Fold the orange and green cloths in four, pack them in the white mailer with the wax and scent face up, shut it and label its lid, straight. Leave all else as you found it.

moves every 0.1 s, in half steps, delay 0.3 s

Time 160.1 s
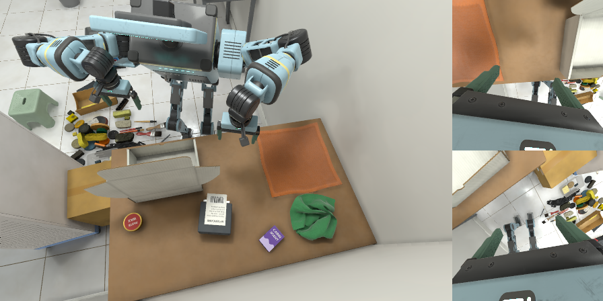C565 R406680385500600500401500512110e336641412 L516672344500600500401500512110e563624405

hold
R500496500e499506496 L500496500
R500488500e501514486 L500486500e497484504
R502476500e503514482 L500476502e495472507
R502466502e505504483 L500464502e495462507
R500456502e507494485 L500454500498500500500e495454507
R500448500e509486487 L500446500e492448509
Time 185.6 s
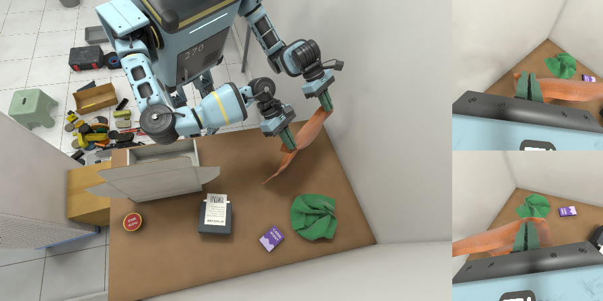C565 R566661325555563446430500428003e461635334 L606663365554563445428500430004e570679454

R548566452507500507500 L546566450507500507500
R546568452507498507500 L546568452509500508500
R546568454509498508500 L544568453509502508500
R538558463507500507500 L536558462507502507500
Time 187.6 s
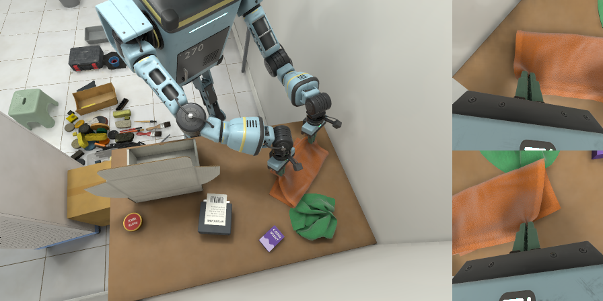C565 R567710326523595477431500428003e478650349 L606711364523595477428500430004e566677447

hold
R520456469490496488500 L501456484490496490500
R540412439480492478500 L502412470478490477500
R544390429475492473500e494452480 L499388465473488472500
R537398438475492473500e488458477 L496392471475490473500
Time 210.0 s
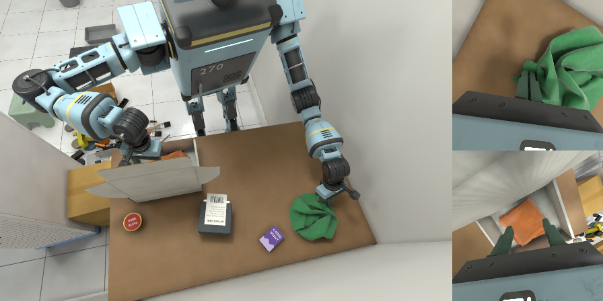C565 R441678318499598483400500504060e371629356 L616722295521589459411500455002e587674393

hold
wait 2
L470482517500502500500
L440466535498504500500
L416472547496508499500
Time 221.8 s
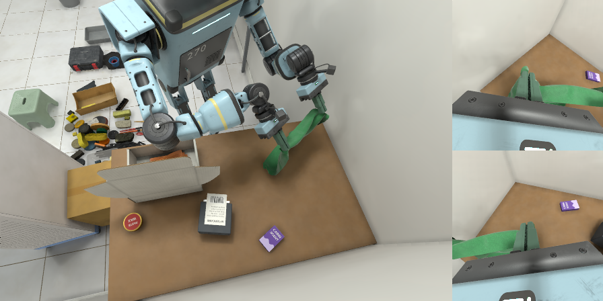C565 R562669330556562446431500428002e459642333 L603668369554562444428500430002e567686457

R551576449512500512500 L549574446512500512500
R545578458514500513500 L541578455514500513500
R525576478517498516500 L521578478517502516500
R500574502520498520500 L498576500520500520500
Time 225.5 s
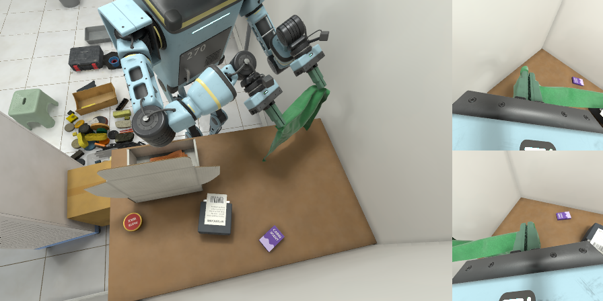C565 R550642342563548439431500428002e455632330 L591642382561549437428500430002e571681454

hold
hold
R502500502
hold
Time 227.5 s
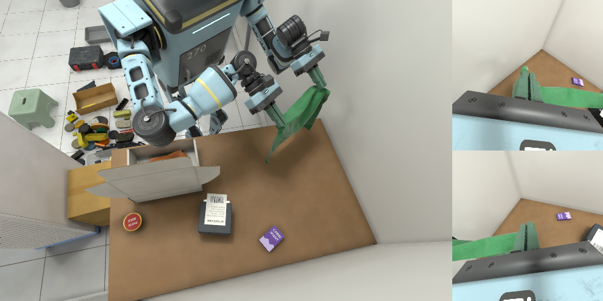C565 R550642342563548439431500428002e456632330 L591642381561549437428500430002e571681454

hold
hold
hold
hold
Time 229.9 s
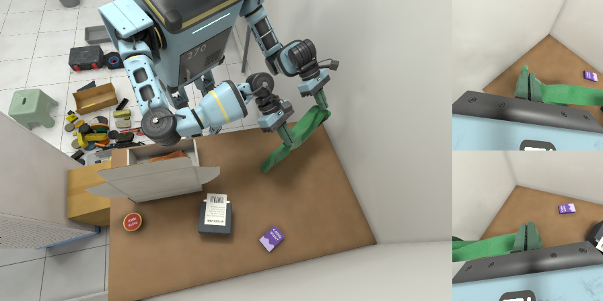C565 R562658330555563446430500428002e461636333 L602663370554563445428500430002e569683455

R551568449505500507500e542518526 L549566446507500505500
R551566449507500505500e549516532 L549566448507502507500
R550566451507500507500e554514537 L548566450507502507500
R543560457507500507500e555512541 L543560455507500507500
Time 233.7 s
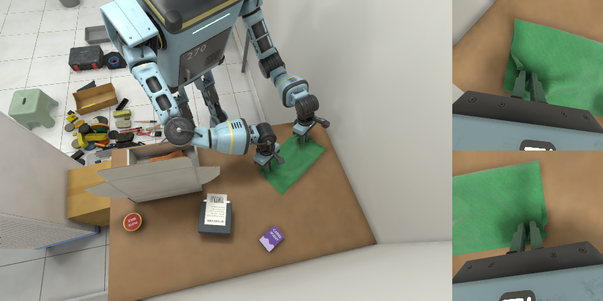C565 R556721334525593474430500429023e466660343 L603721370525593474429500429023e562688454

R491500492 L509500508
hold
hold
hold
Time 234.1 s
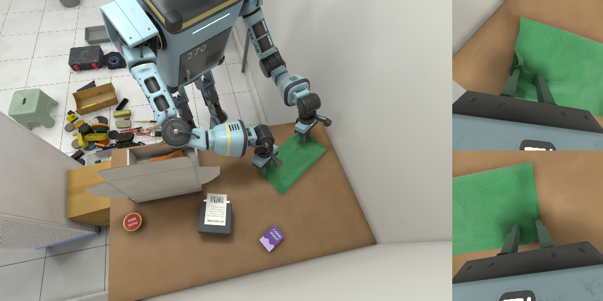C565 R554721332525593475430500429034e464660342 L604722372525593474429500429034e563688456

R504462501 L502462502
R509426504498502500540 L501426506498502498506
R529424510495502495540 L502418519491506492500
R549452520495502495537 L503436535486508489500
R568464526493504495500 L507446548480510486500
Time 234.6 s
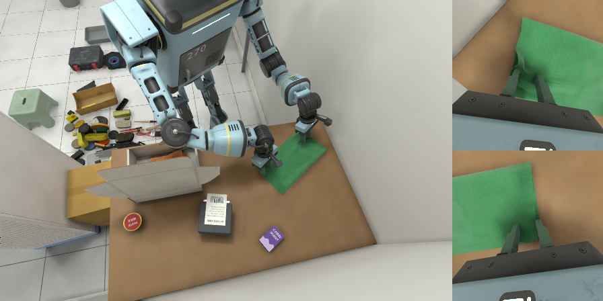C565 R555716332525593475429500429034e465657341 L605716372526593474429500429034e564687456

R578470529491504492500e568478538 L508450554479514484500
R578478529491504492500e567480544 L505456556477514481500
R578478529491504492500e568482550 L505452556475514481500
R578480529491504492500 L503454556477514481500
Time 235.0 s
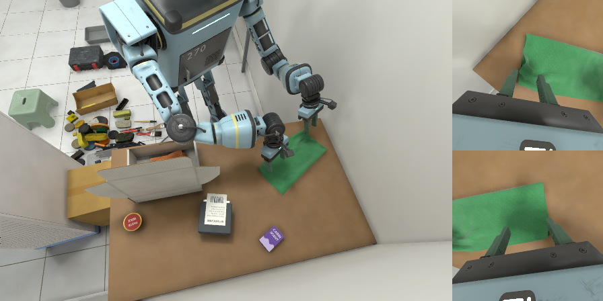C565 R566705337528591470428500431076e476653346 L605702381532587462425499434040e566692468

R574476527491504492500 L504454552479514482500
R548484517495502495500 L504472533486510489500
hold
hold
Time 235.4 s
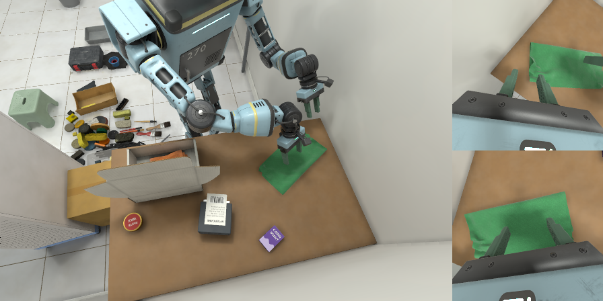C565 R583701343532588464426500433076e490649358 L606692393539573444418500443040e566696486

hold
L500500500
hold
L500500502
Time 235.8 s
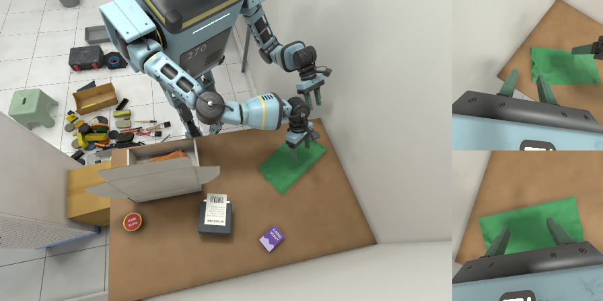C565 R587700344533587462425500434076e492649360 L607689395539570440416500446040e566696489

R502500500
hold
hold
hold
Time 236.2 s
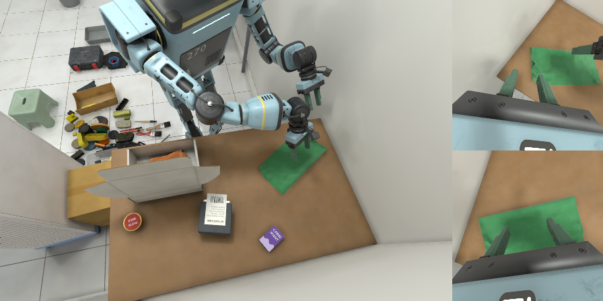C565 R587700344533587462425500434076e492649360 L607689396539570440416500446040e566696489

R500510502
R504550509502502502500
R509594516506504503500
R509600516504504503500 L502502500
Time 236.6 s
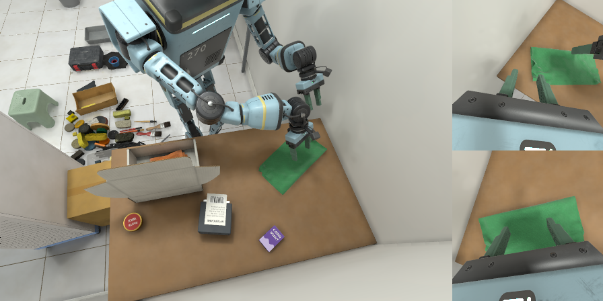C565 R587700345533586462425500434076e492649360 L607689396539570440416500446040e566696489

R504580509
R499546504500500500500
R498520500
R500508498
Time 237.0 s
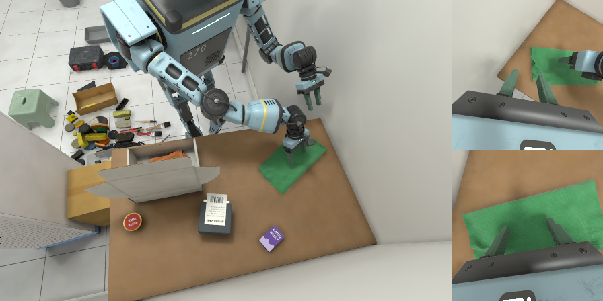C565 R589719347530588464424500435076e497656371 L607690396539570440416500446040e566696489

R502508500
R500508500
hold
hold
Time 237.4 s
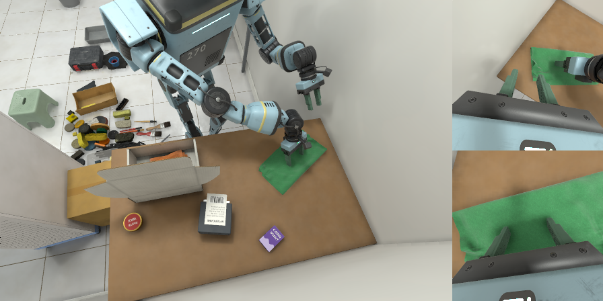C565 R589722347531588464424500435076e497657373 L607689396539570440416500446040e566696489

hold
R494508497502500500490
R491508494502500500490
R487508491502500500490
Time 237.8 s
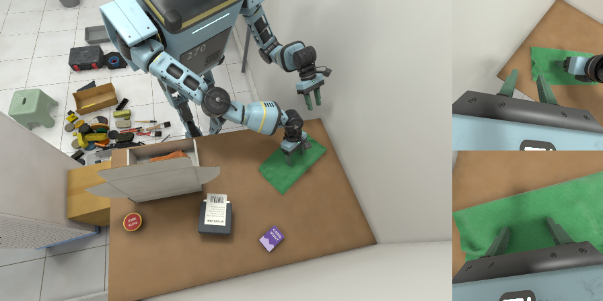C565 R589722347531588464424501435076e497657372 L607690396539570440416500446040e566696489

R488508489500500500490
R488508489500502502490
R489508492500502502490
R487508491502500502490
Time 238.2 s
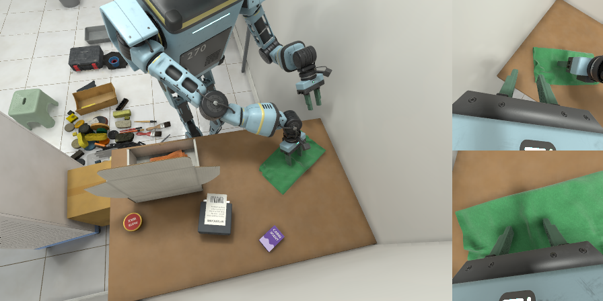C565 R587722346533588465424502435052e494658369 L607690396539570440416500446040e566696489

R488508489502500502490
R488508489500500502490
R488508489500500500490
R488508489502500500490
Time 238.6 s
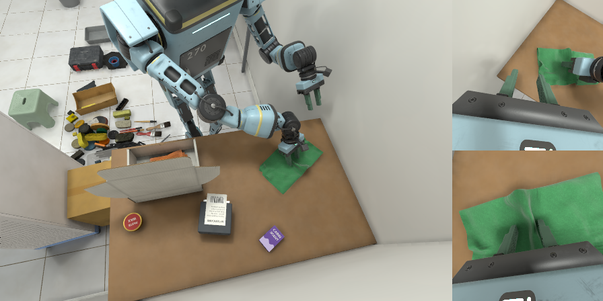C565 R586722345532588465424502435036e492659367 L607690396539570440416500446040e566696489

R488508489502502502490 L500500500
R488508489500502502490
R489508492500500502492
R489508492500500502494
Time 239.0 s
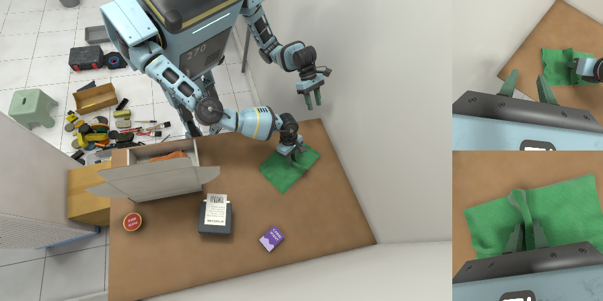C565 R584722343532588465424503435016e490659364 L607689396539570440416500446040e566696489

R489508492500500502495
R493502493500502502495
R495498495
hold
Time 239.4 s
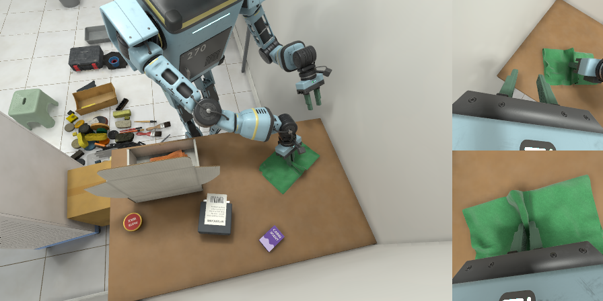C565 R582722342533588465424502435008e489660362 L607690396539570440416500446040e566696489

hold
R500498500
hold
hold
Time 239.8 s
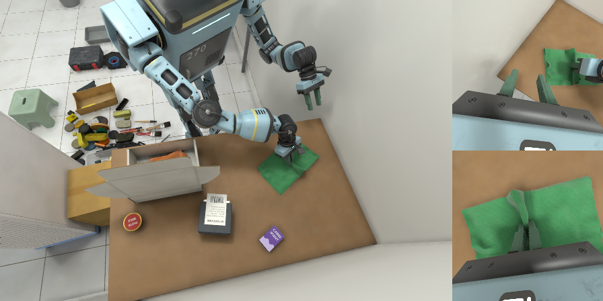C565 R582722341531588465424501436008e489660362 L607689396539570440416500446040e566696489

hold
hold
R498500498
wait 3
R500490500500500500506
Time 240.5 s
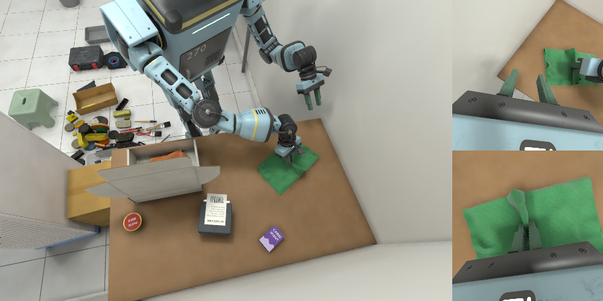C565 R582721341531588465424501436008e488660362 L607689396539570440416500446040e566696489

R500478500
R500456500500500500506
R500436500498500500500e495472475
R502406500496500497500e494458468
R500386502494500497500e494452470
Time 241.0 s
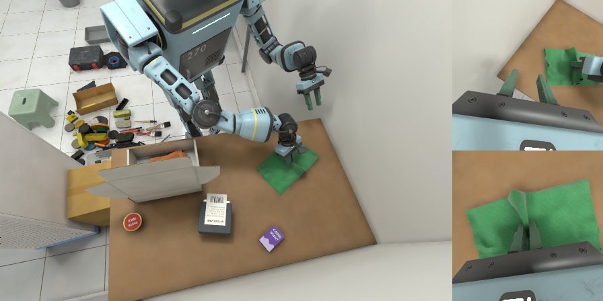C565 R582716341532588465424501435009e488658360 L607690396539570440416500446040e566696489

R490376498494502497500e490448469
R478384496494504497500e484452466
R461392492493506497500e473458460
R443400489493510497500e462464456
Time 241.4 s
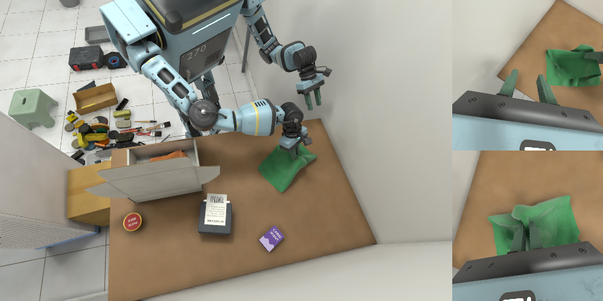C565 R581693341534586461424501436009e486648353 L607689396539570440416500446040e566696489

R424408483493514495500e448470451
R408422482493516497500e441478450
R397436484496516497500e434482452
R389452484500516500500
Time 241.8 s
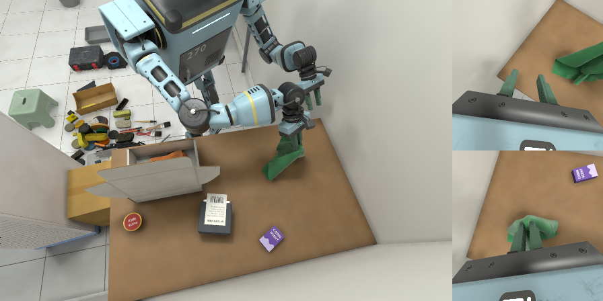C565 R569670339534582454419500441009e478640343 L607690396539570440416500446040e566696489

R381464485506518503500e419474456
R376484488511520504500e409450456
R372492489513520507500e396438459
R367500490517520507500e390442468
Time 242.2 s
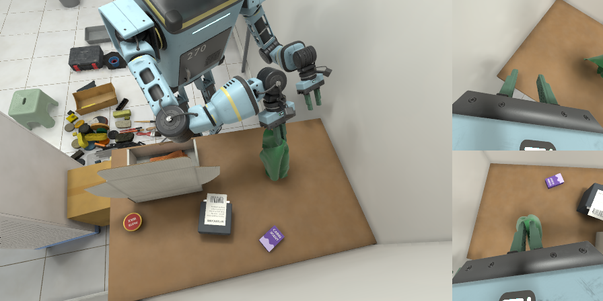C565 R548660336531581450414501449009e462636333 L607689396539570440416500446040e566696489

R367506492519520508500e388466478
R365504492519518508500e380472487
R367502492517518507500e380476497
R365508492517518507500e376492507
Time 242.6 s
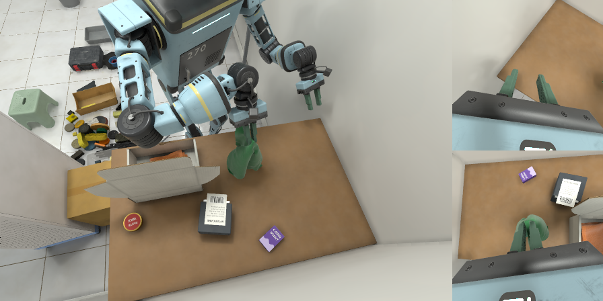C565 R517658334519587455407501464009e438625326 L607690396539570440416500446040e566697489

R370514489517516507500e375506516
R373522483517514505500e368512529
R376532480513510505500e368512541
R386536480511506504500
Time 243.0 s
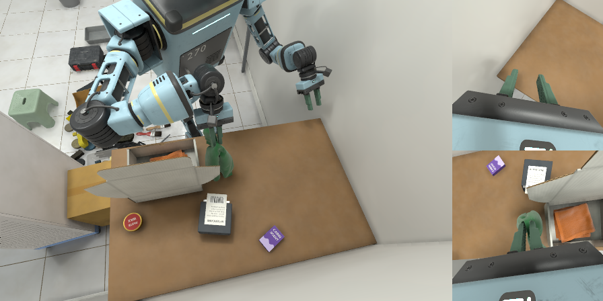C565 R492659333511592462403501474009e412623327 L607690396539570440416500446040e566697489

R429526488508504502500
R476506495
hold
hold
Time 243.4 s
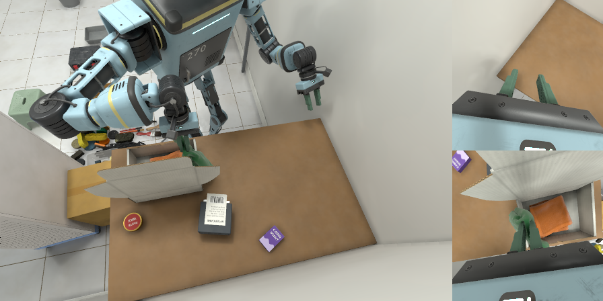C565 R467666329506595471402500480009e387625336 L607690396539570440416500446040e566697489

R500500500
hold
hold
R500498500
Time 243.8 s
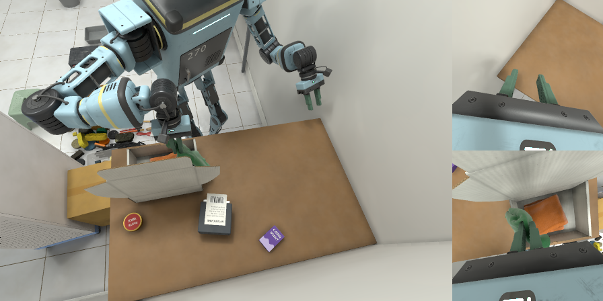C565 R466666329506596471402500481009e387625337 L607690396539570440416500446040e566697489

hold
hold
hold
hold
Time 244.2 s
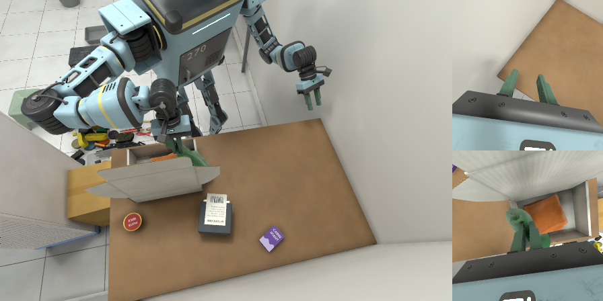C565 R466666329506596471402500481009e387625337 L607690396539570440416500446040e566697489

hold
R502534500
R502566500502500500500
R498578500
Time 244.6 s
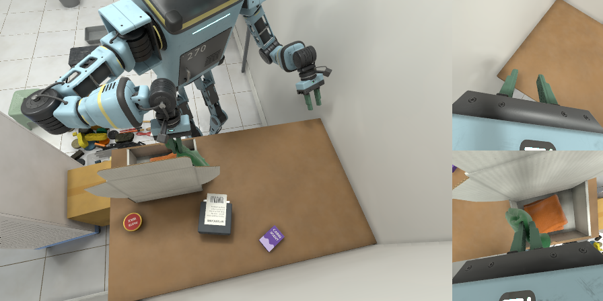C565 R466666329506596471402500481009e387625337 L607690396539570440416500446040e566697489

R494572499502500500500
R484568497502498498500
R474568495503498496500
R463568493503498494500
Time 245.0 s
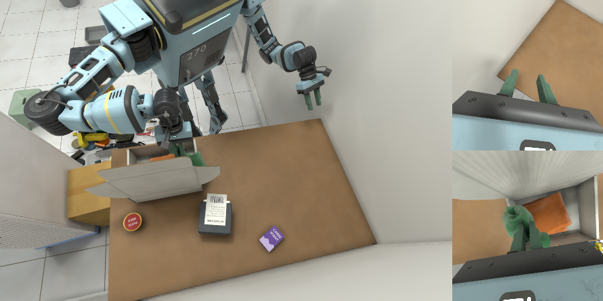C565 R466679329506596472402500481009e386629337 L607690396539570440416500446040e566697489

R455566491503498494500
R449564490501498494500
R447558490502498492500
R447550490502498492500
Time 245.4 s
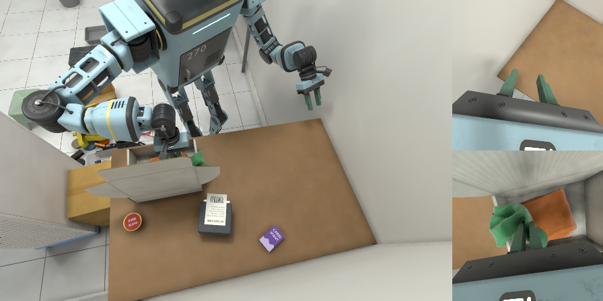C565 R460693327509596474402503480009e378630343 L607690396539570440416500446040e566697489

R445546491502498492500
R443542491502498492500
R443538489502498492521
R461520492
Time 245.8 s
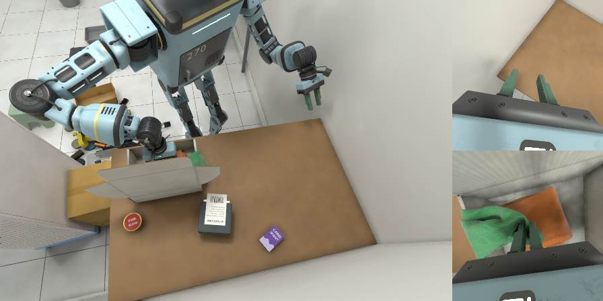C565 R448707325515596476403510478009e368627351 L607690396539570440416500446040e566697489

R480504496
R490496498
R488494498
R473490495e481496525
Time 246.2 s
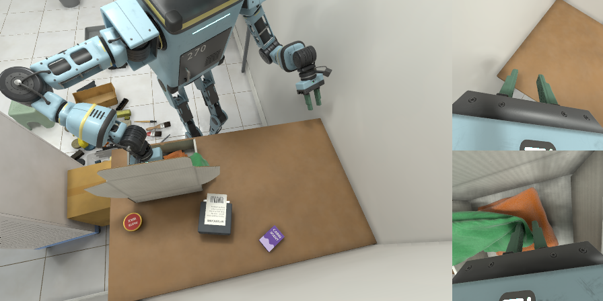C565 R439712323519595477404514477030e364624357 L607689396539570440416500446040e566697489

R457480492e474488538
R465456493
R482432499502500500530
R508408502502500502500
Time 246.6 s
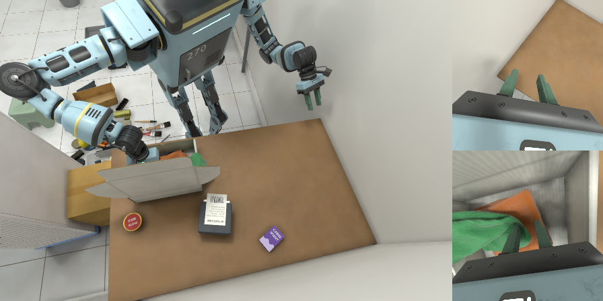C565 R433709322519595477404513477030e360622362 L607689396539570440416500446040e566697489

R529404508503498505500
R556418517504496509500
R581434526506494513500
R598448529507494518500
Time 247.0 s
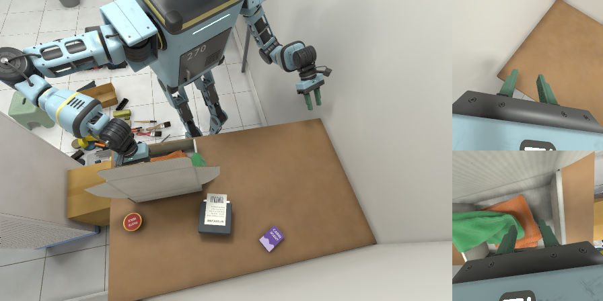C565 R432694322518596477403512477059e357619367 L607689396539570440416500446040e566697489

R596456529507494518500
R561474520504496511500
R523490509
hold
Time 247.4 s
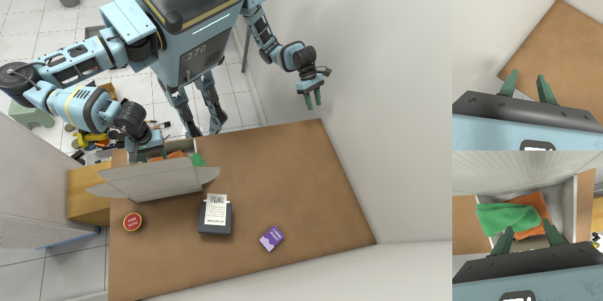C565 R450680328508598482404503473060e372626348 L607690396539570440416500445040e566697489

R496502499500500500500
R498502500
hold
R502502500
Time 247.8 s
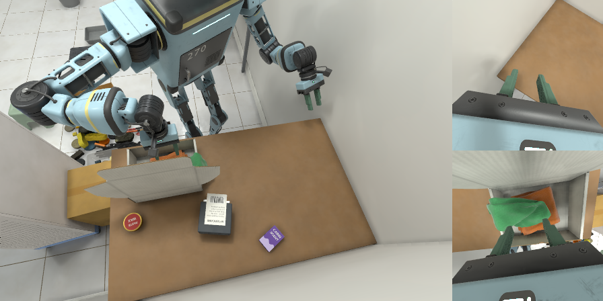C565 R455678330505598483404500472060e375627345 L607689396539570440416500446040e566697489

R502502500
hold
hold
R476544487496496499496
